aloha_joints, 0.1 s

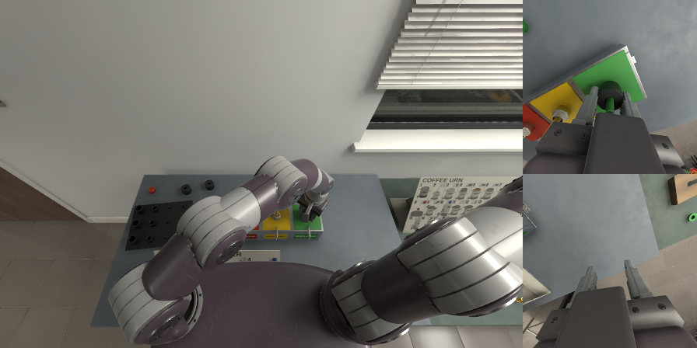R joints 65 19 47 108 2 5 -51, 178 -438 984, 1 -1 -100, -28 -96 0, 52. L joints -48 64 20 59 0 38 10, 390 -179 927, 0 1 -100, -62 -79 -1, 42. Torso joints 869. Base. Head 0 55. Camera 13 -1 1734, 57 0 -82, 0 -100 0
[-0.841, 1.114, 0.347, 1.028, -0.008, 0.663, 0.181, 0.45, 1.133, 0.339, 0.820, 1.885, 0.040, 0.089, -0.892, 0.55, 0.869, 0.000, 0.000, 0.000, 0.001, 0.959]

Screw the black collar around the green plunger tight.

[-0.845, 1.127, 0.339, 1.012, -0.016, 0.672, -0.279, 0.41, 1.134, 0.342, 0.818, 1.881, 0.041, 0.092, -0.894, 0.55, 0.869, 0.000, 0.000, 0.000, 0.004, 0.960]
